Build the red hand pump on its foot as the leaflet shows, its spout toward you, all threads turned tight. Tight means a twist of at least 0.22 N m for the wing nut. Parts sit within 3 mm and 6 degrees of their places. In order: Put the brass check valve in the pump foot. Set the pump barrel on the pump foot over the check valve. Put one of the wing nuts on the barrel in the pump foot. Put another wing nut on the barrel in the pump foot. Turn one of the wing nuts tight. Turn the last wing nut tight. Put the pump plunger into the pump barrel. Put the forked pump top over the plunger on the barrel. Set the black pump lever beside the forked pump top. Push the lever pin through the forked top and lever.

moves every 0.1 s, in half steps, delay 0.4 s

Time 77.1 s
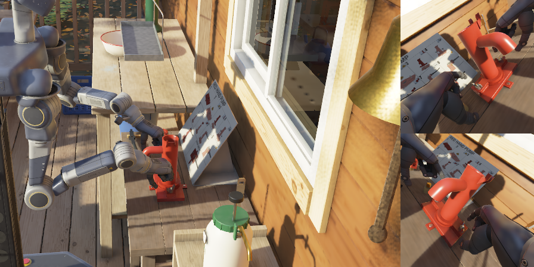C527 R480752653516597521580475554029t515521624i515588625m506544574r490540566l479540560e384744614 L471754707520597483406523524057t515494625i526388621m507457574r490460566l479461559e375725768

R568450450483488480500i500489500 L501490602496480512500
R559456455482482479500t500503500i500494500 L501490602495480510500e484464527
R547464463482478479500i500497500m500500499 L501490602496482509500e487464525
R539470468483474480500t501509498i501492498m500500498r500500498l500501498 L501490602498482511500e491468520
R532474472484472482500t500500499i500498500m500500499r500500499l500501500 L498490598498482511500e496470517
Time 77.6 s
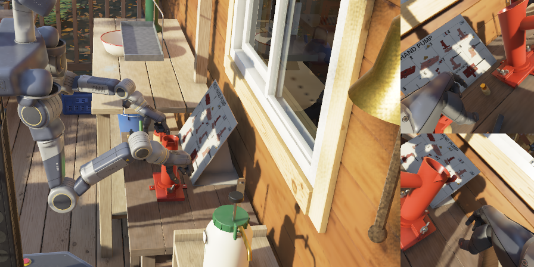C527 R500737639528596509578472556020t515523624i515573626m506544575r490540566l479539560e404743610 L470751733513598483401515508046t515494625i515411625m507457574r490460566l479461559e368716777

R530478476484472482500t500499500r499500500 L500492593496482509500e501472516
R527480478484472482500i499503501m500500501r500500501l500500501 L500492583496484509500
R524480478484470482500 L501492561497488507500
R522482479484470482500 L500494538500494504500
R522482479485470484500 L498498515
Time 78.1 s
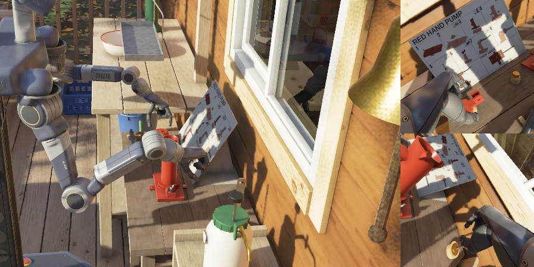C527 R513729630544590502557470577011t516529623i516565625m506543573r490540565l479539559e417738604 L471748760507598480401505490045t515494625i515411625m507457574r490460566l479461559e364707783

R523482481485470484500
R524482478483472485500
R522482479483472485500 L499498498
R523482481484470482500
R524482478484470482500
